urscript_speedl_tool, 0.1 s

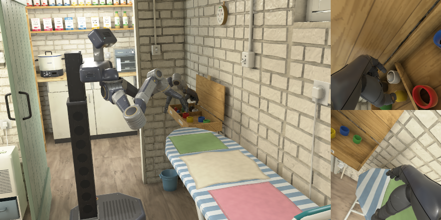R 42 474 1718, 0 100 0, 97 0 23, 96, tips 15 -12 123, 21 106 124, 4 106 125, -13 107 122, -28 104 102. L 169 564 2204, -5 94 33, -97 3 -25, 37, tips 15 -11 124, 15 -83 125, 6 -44 74, -10 -40 66, -21 -40 59. Base. Camera 651, -1 26 96, 100 3 0

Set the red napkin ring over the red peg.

speedl(in_tool([0.000, 0.000, 0.000, 0.00, 0.00, 0.00]), a=5) # right
rq_move(0) # right
set_thumb([0.000, 0.000, 0.000]) # right
set_index([0.000, 0.000, 0.000]) # right
set_middle([0.000, 0.000, 0.000]) # right
set_ring([0.000, 0.000, 0.000]) # right
set_little([0.000, 0.000, 0.000]) # right
speedl(in_tool([0.031, 0.063, -0.008, -0.26, -0.12, -0.56]), a=5) # left
rq_move(156) # left
set_thumb([0.000, 0.000, 0.000]) # left
set_index([0.000, 0.000, 0.000]) # left
set_middle([0.000, 0.000, 0.000]) # left
set_ring([0.000, 0.000, 0.000]) # left
set_little([0.000, 0.000, 0.000]) # left
set_base([0.000, 0.000, 0.00])
